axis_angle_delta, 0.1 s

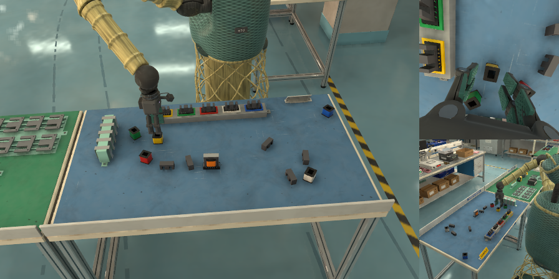R 606 -437 86, 0 0 -100, 97 -23 0, 55. Base. Camera 1687 -350 1027, -71 8 -70, 15 99 -4

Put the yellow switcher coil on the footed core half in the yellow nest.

position: 0.5 -0.1 -1.2; rotation: 0.01 0.00 1.00 3.5
base: 0.0 0.0 0.0
